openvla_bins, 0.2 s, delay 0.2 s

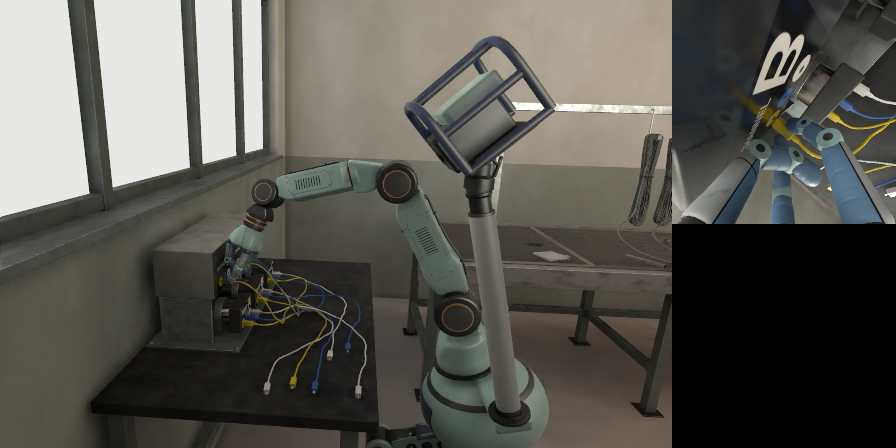R -291 145 1136, -43 90 3, 90 43 -1, 19, tips 0 28 103, 12 5 149, -12 3 149. Base. Camera 599, 3 -97 -24

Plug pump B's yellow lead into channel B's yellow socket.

132 129 128 128 128 128 8 128 128 128 128 128 128 128 128 128 128 128 128
